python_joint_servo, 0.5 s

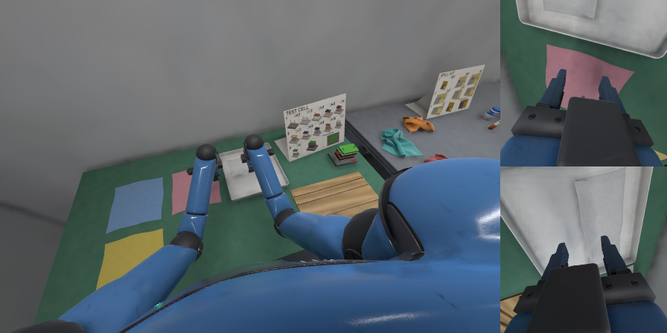R joints -6 18 99 -1 -102 -85, 582 -173 923, 26 1 -97, 97 0 26, 59. L joints -24 25 89 -6 -99 -67, 584 9 924, 26 1 -96, -96 0 -26, 59. Torso joints 697. Base. Head -17 54. Camera 97 -29 1613, 56 -17 -81, -30 -95 -1
right.servo_j([-0.104, 0.316, 1.724, -0.025, -1.780, -1.479])
right.gripper.move(0.059)
left.servo_j([-0.427, 0.429, 1.550, -0.111, -1.737, -1.173])
left.gripper.move(0.059)
torso.move(0.697)
base.move(0.000, 0.000, 0.000)
head.move(-0.301, 0.951)

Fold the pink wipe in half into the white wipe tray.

right.servo_j([-0.107, 0.318, 1.722, -0.027, -1.780, -1.477])
left.servo_j([-0.423, 0.429, 1.550, -0.109, -1.736, -1.174])
base.move(0.000, 0.001, 0.001)
head.move(-0.303, 0.951)
